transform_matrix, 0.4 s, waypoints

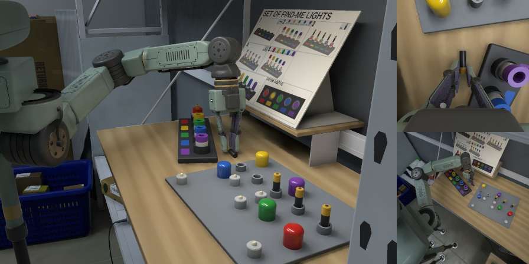R 690 50 22, 2 -18 -98, -100 -10 0, 13. Base. Camera 426 -828 376, 19 92 -33, 98 -20 -1
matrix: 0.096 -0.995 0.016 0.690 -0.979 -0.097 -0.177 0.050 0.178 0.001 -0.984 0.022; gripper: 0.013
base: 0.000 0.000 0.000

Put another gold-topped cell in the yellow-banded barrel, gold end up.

matrix: 0.097 -0.995 0.014 0.690 -0.980 -0.098 -0.175 0.050 0.176 0.003 -0.984 0.024; gripper: 0.007
